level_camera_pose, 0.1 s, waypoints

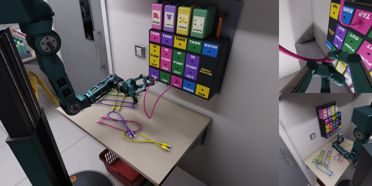R 51 526 860, 94 -30 -16, 3 -41 91, 23, tips 0 30 106, 12 7 149, -14 8 150. Base. Camera 1713, -1 56 83, 100 2 0
R513631465594470484503459591023t500500500i500500500m500500500 B500500500

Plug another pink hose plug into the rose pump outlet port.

R515628472596472492501477597009t500500498i478487484m521488485
